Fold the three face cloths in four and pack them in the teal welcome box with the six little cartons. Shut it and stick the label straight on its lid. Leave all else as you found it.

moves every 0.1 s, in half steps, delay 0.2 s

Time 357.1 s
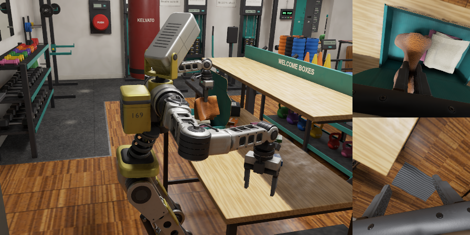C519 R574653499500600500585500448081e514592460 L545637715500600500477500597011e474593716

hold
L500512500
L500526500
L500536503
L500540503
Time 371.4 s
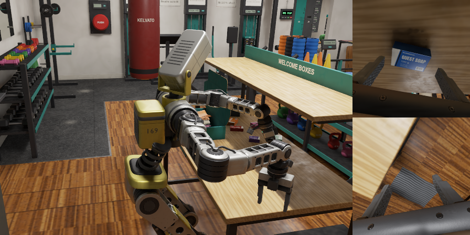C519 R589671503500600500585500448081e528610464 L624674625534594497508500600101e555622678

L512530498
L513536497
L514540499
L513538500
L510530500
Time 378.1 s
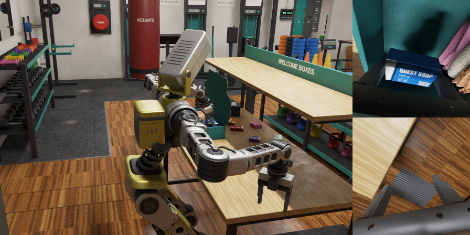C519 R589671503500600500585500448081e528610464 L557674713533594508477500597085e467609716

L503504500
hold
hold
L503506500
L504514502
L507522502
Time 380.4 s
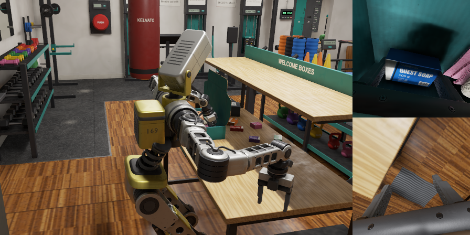C519 R589671503500600500585500448081e528610464 L562686714533594508477500597085e475612718

hold
L500500500
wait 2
L496488498
L492476499
L488464497
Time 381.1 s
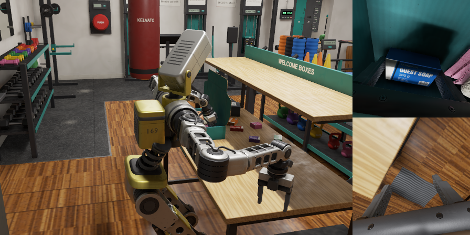C519 R589671503500600500585500448081e528610464 L562685714533594508477500597093e475612718

L486460496
L483456495
L483454495
L483454495
L485456497
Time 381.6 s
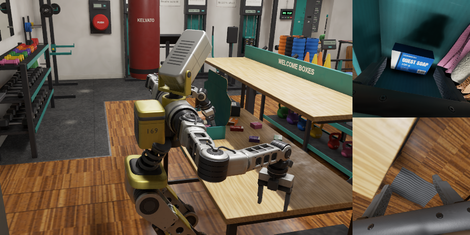C519 R589671503500600500585500448081e528610464 L558675713534594508477500597093e470610717

L488466497
L492476499
hold
L500496500
L500500500
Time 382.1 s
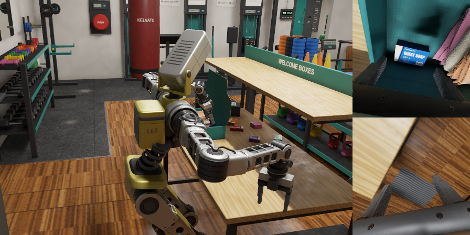C519 R589671503500600500585500448081e528610464 L555666712533594508477500597093e465608715

hold
L498500497498500501497
L493492482498500507500
L487482464498500514497
L483478450496500521500
L481480444494500525497
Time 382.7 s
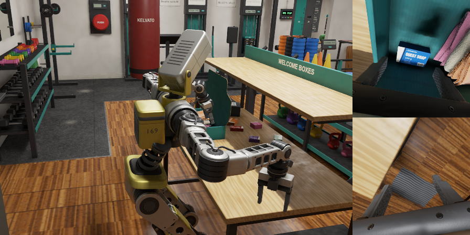C519 R589671503500600500585500448081e528610464 L553665710530595507477500597087e465608716

L482486448493500526500
L484492451494500525497
L491504456495500522500
L494516461495500517497
L496524475497500512500
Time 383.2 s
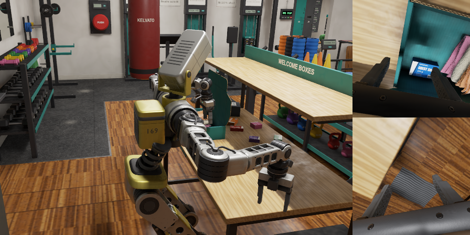C519 R589671503500600500585500448081e528610464 L549661696509600502477500597081e475610718

L496528485497500510497
L499530496
L502530499498500501497
L500532500
L500534500500500500497
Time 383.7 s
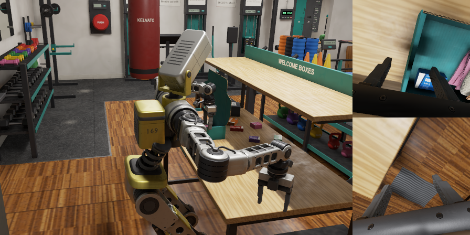C519 R589671503500600500585500448081e528610464 L548668691500600500477500597072e482612719

L500528500
L500520500500500500497
hold
L500502500500500500497
hold
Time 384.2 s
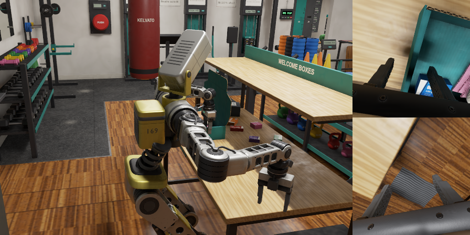C519 R589671503500600500585500448081e528610464 L548675691500600500477500597066e482613719

L500500500500500500497
hold
L498500501500500500497
hold
L500500500500500500497
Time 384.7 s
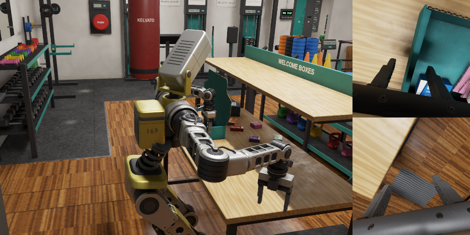C519 R589671503500600500585500448081e528610464 L548675691500600500477500597057e482614719

hold
L500500500500500500497
hold
L500500500500500500497
hold
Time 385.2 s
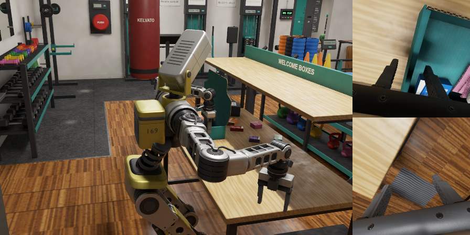C519 R589671503500600500585500448081e528610464 L548675691500600500477500597051e482613719

L500500500500500500497
hold
L500500500500500500497
hold
L500500500500500500497
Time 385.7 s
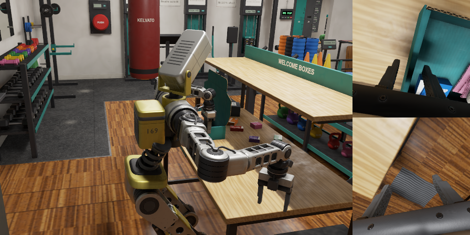C519 R589671503500600500585500448081e528610464 L548675691500600500477500597042e482613719

hold
L500500500500500500497
hold
L500500500500500500497
hold
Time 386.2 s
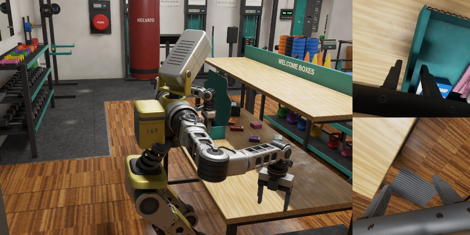C519 R589671503500600500585500448081e528610464 L548675691500600500477500597036e482613719

L500500500500500500497
hold
L500500500500500500497
hold
L500500500500500500497
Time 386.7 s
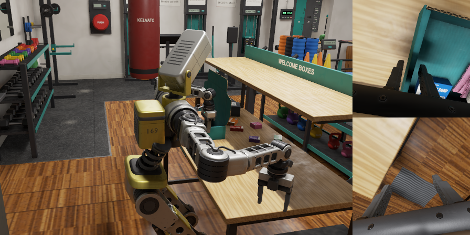C519 R589671503500600500585500448081e528610464 L548675691500600500477500597027e482613719

hold
L500500500500500500497
hold
L500500500500500500497
hold
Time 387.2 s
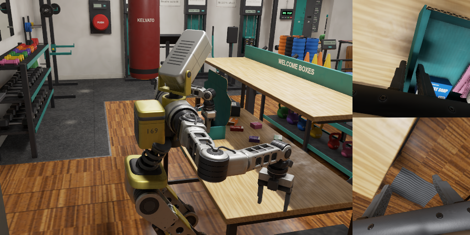C519 R589671503500600500585500448081e528610464 L548675691500600500477500597021e482613719

L500500500500500500497
hold
L500500500500500500497
hold
L500500500500500500497
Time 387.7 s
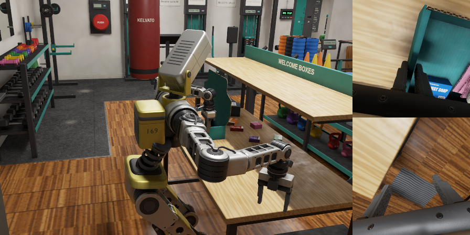C519 R589671503500600500585500448081e528610464 L548675691500600500477500597012e482613719

hold
L500500500500500500497
hold
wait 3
L504500486
L506500469
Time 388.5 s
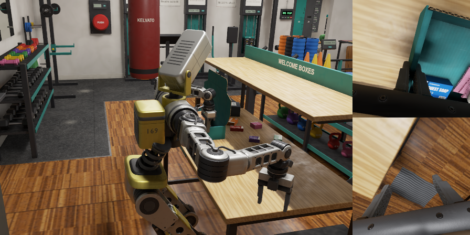C519 R589671503500600500585500448081e528610464 L548675691500600500477500597009e482613719

L511500453e532502505
L514500443499500498506
L515500439
L514500440
L514500440
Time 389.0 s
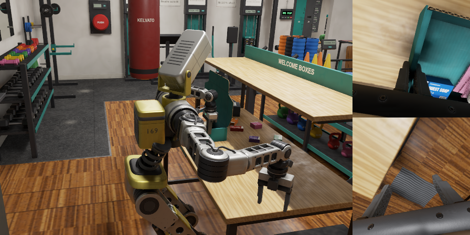C519 R589671503500600500585500448081e528610464 L550675683500600500476500597010e488614720

L514500440
L514498440
L514498440
L515500442
L515500442
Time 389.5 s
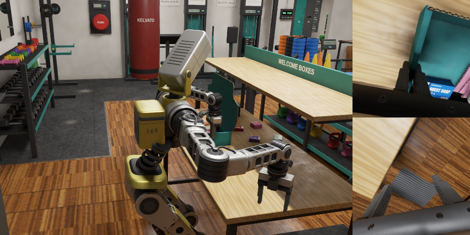C519 R589671503500600500585500448081e528610464 L554675667500600500476500597010e503618718

L514498440
L514498440
L515500442
L515500442e561504467
L514498440
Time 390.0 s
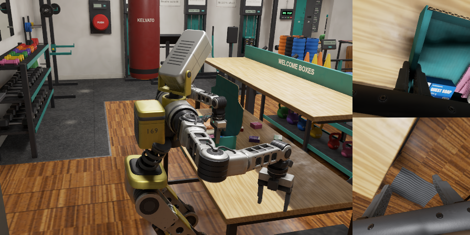C519 R589671503500600500585500448081e528610464 L558675651500600500477500597010e519621712

L514498440
L514500443
L514500443
L514498440
L514498440
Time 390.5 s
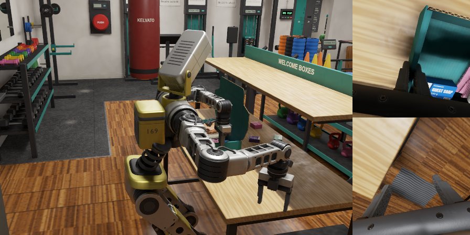C519 R589671503500600500585500448081e528610464 L561675636500600500476500597010e535623703

L515498442
L515500442
L514500440
L514500440
L514498440
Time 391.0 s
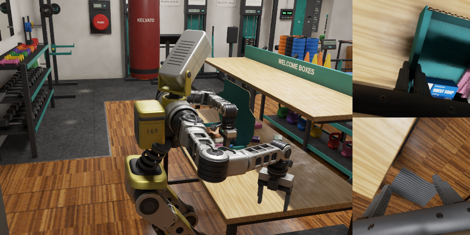C519 R589671503500600500585500448081e528610464 L565675620500600500476500597010e547625690

L514498440e532492444
L515498442e528494445
L515498442e525496444
L514500443
L512500442
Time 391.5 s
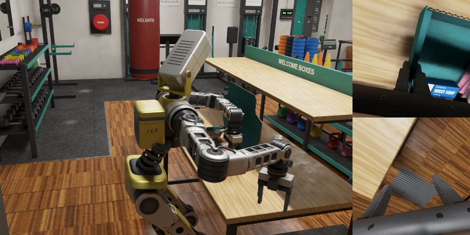C519 R589671503500600500585500448081e528610464 L569675604500600500477500597010e556625675

L514498440
L514498440
L515498442
L514498443
L514500440
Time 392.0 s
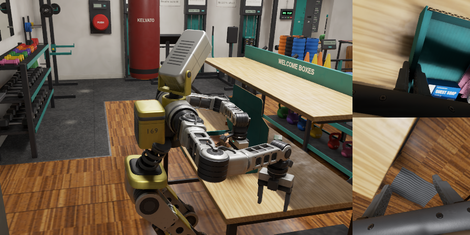C519 R589671503500600500585500448081e528610464 L572675589500600500477500597010e561625660

L514500440
L512500442
L514498443
L515498442
L514498443
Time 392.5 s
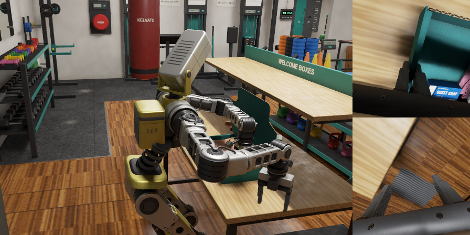C519 R589671503500600500585500448081e528610464 L576675573500600500477500597010e562625644

L510498454
L508498468
L505500483
hold
hold
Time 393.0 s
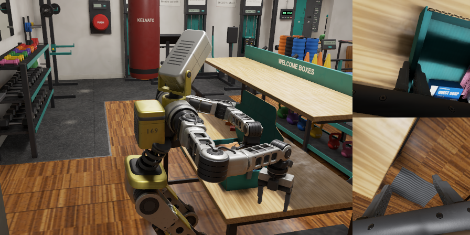C519 R589671503500600500585500448081e528610464 L579675560500600500477500597010e561624630

hold
hold
L500498500500500500523
hold
L500500500
hold
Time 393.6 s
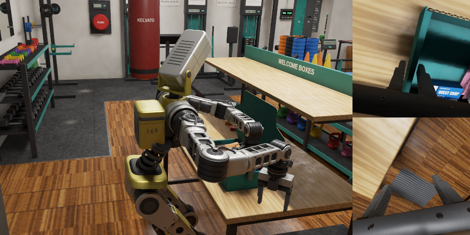C519 R589671503500600500585500448081e528610464 L579674559500600500477500597033e561624629

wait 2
L500486500
L500470500
L498456501e504472502
L497452502
L495454504
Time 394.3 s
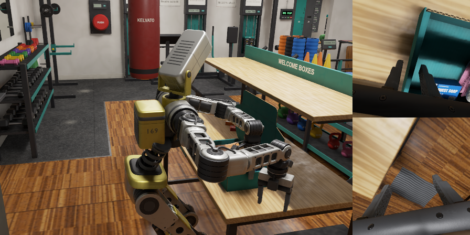C519 R589671503500600500585500448081e528610464 L579670560500600500477500597033e561620629

L493460508
L491466527e508468529
L485470552e511466555
L480474577e509478582
L475476594
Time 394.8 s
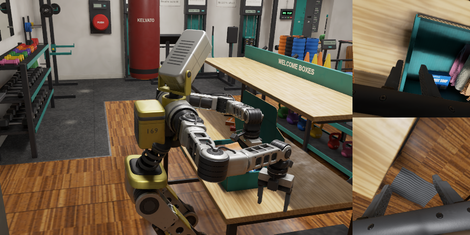C519 R589671503500600500585500448081e528610464 L578660562500600500477500597033e562615632

L477482603
L475486604501504502506e490492603
L477494600501514502500e483492601
L479496599501522502508e476498596
L482498599501528502500e468506597
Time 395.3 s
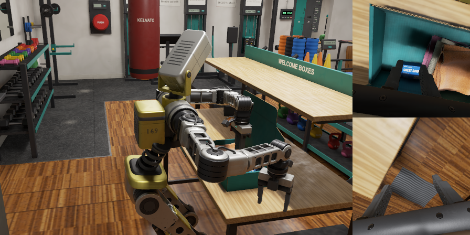C519 R589671503500600500585500448081e528610464 L572655586500600500478500597036e563611657

L481498602501530502505e461500595
L484498605501530502500e449484599
L482498606500528500506e438480598
L482498606500528500500
L481500605501528502506
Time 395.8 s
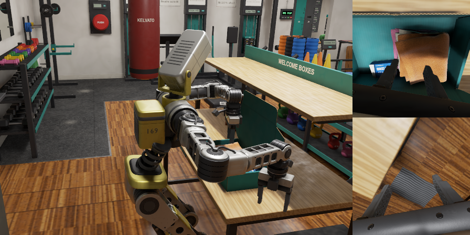C519 R589671503500600500585500448081e528610464 L567654613500600500502500600049e553610684

L481498602501528502500
L480498600501530502506
L479498596502530499500
L478500591502528499503
L476500586501530502500
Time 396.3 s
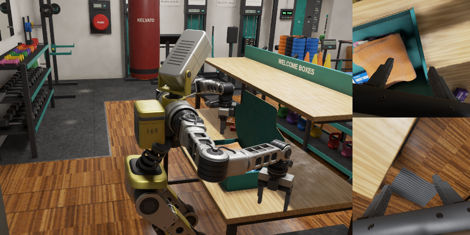C519 R589671503500600500585500448081e528610464 L562653641500600499528501596067e532611706

L472500581501532502500
L469502576500532500500
L467502575500534500500
L465504571501534502500
L464504570503534500503
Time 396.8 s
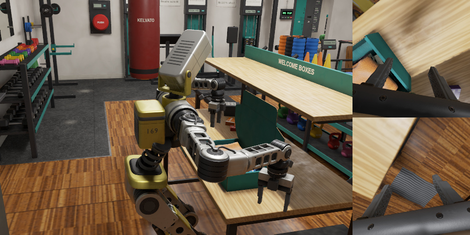C519 R589671503500600500585500448081e528610464 L555653664500600499554500584070e507612717

L460506568502534499500
L457506568500534500500
L454506565500534500500
L455508562500534500500
L452508559501534502500
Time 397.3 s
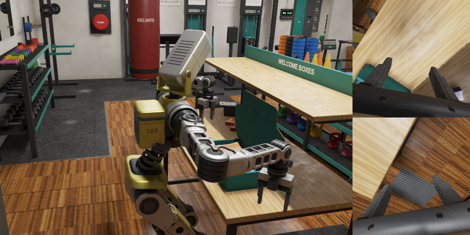C519 R589671503500600500585500448081e528610464 L544655683500600500577500564073e483611719

L449510558501534502503
L447510555500534500500e423496474
L449510551500534500500
L459508538500528500500
L470506526501518502500
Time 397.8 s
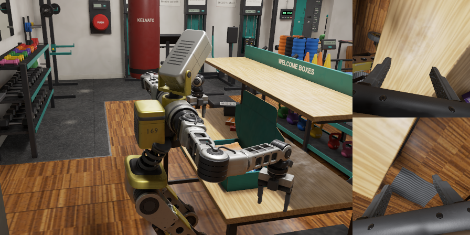C519 R589671503500600500585500448081e528610464 L531657698500600500593500537076e461608714

L484502512500508500500
L495500504
hold
hold
B500500496
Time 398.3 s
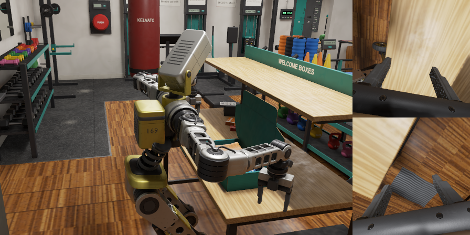C519 R589671503500600500585500448081e528610464 L524658705500600499597500523076e452608710

B500500484
B500500467
R499500498 L502500499 B500500451
L502500499500502500500 B500500440
R499500499 L501500499 B500500433
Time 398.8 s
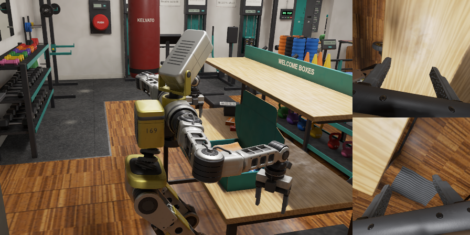C519 R584671498500600500583500444081e522610462 L530658703500600499598500519076e458608712

R499500499 B500500431
B500500435
B500500443
B500500455
R502500501 B500500470
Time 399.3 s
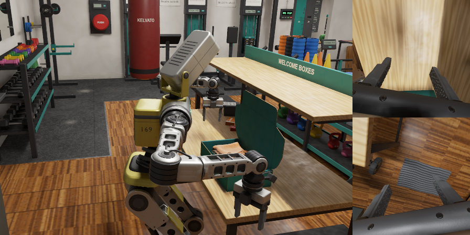C519 R560671478500600500567500426081e491610458 L556658690500600499600500494076e489608716

hold
R503500502 L499500502
hold
R500500500
L500500500
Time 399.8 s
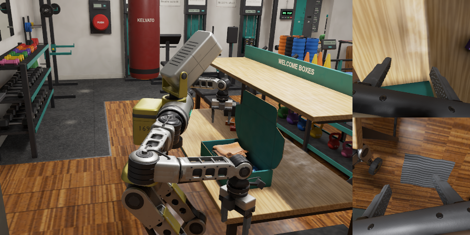C519 R550671472500600500560500420081e479610458 L565658683500600500599500485076e501608715

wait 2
E508493
E528476
E549458
E557451
E544462
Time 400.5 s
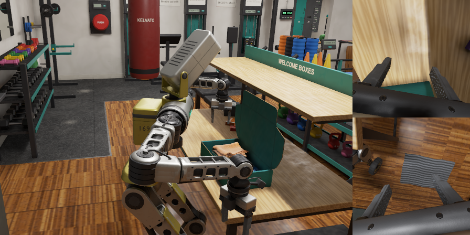C519 R550671472500600500560500420081e479610458 L565658683500600500599500485076e500608715

hold
hold
hold
hold
hold
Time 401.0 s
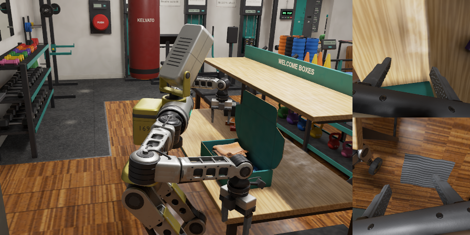C519 R550671472500600500560500420081e479610458 L565658683500600500599500485076e500608715

hold
L505508518501502499500
L511516541504504498500
L517522560507506498500
L521526570508508497503
L522528576508508497500
L520526575508508497500
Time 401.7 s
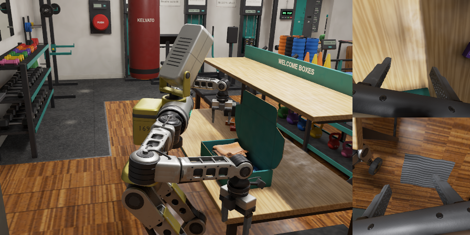C519 R550671472500600500560500420081e479610458 L567661691501600502598500482076e499607715

L521522573508508497500
L523518572508508497500e507504501
L524516570508508497500e509510503
L524512567508508497500
L526508566507506496500
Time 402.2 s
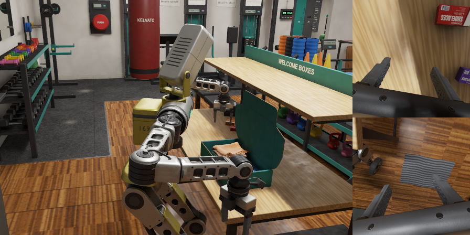C519 R550671472500600500560500420081e479610458 L573668711503600509597499475079e500606715

L523508566506506497500
L524506565506506500500
L525506563506506500500
L525504563504504498500
L524504562504504498500
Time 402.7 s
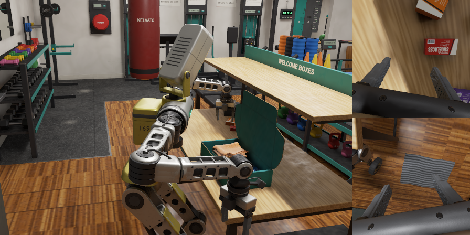C519 R550671472500600500560500420081e479610458 L580670728506599514595499469079e505607716

L525504560507506498500
L525502560507506498500
L525502560504506498500
L525502557504506498500
L525502557504506498500
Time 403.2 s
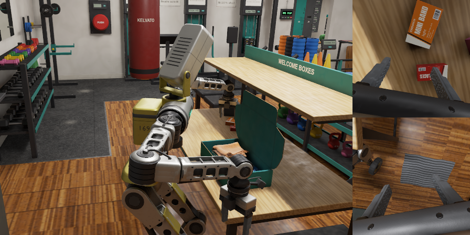C519 R550671472500600500560500420081e479610458 L586671745508598518593499464079e513609716

L525500555506504500500
L521500542506504500500
L515500528
L507500515
L503500506501500499500
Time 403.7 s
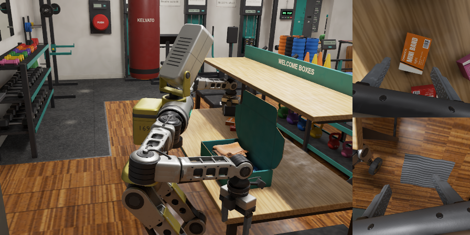C519 R550671472500600500560500420081e479610458 L593672759509597521591500459079e524611714

hold
hold
L501512499
L504526498500500500497
L507536498500502500500
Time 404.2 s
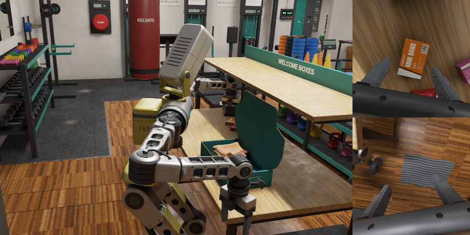C519 R550671472500600500560500420081e479610458 L594672761510597522591500459079e526611714

L506538500
L504538501
L504534501
L506530503
L503526506500502500497
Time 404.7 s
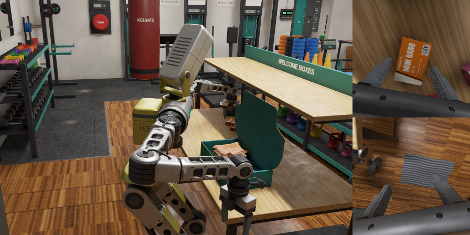C519 R550671472500600500560500420081e479610458 L595680761510597522591500458076e528613714

L502520504
L500512506500500500500
hold
hold
hold
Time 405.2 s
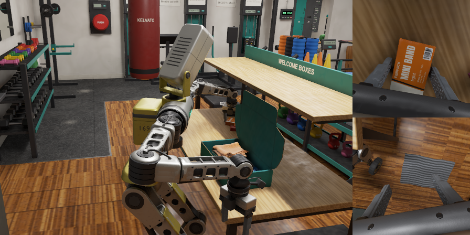C519 R550671472500600500560500420081e479610458 L596686762510597522591500458073e531615713

L500500500500500500497
hold
L500500500500500500497
hold
L500500500500500500497
